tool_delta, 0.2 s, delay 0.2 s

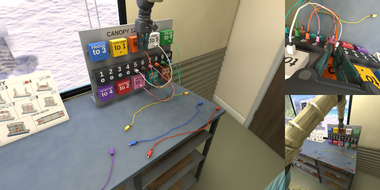R -8 245 874, -9 99 14, -82 0 -57, 14. Camera 1439, -1 55 84, 100 3 0

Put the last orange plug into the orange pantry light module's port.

R501500500500500500512
